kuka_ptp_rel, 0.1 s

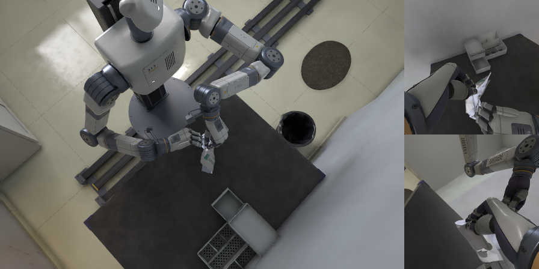R joints -9 26 -6 136 -103 53 118, 395 -67 837, 49 53 -69, 7 77 63, 0, tips 15 38 126, 22 51 126, 4 49 127, -13 48 122, -28 49 110. L joints 77 18 -68 121 49 -96 102, 461 -75 949, -2 -41 -91, -100 -4 4, 0, tips 14 -40 125, 16 -53 126, 6 -45 63, -10 -43 56, -22 -42 51. Torso joints 572. Base. Camera 620 -260 2080, -18 17 -97, 69 72 0

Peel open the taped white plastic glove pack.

R: SET_thumb({thumb_x 0.8, thumb_y 5.2, thumb_z -1.7})
R: SET_index({index_x -0.4, index_y -2.9, index_z -1.0})
R: SET_middle({middle_x 0.0, middle_y -2.8, middle_z -0.7})
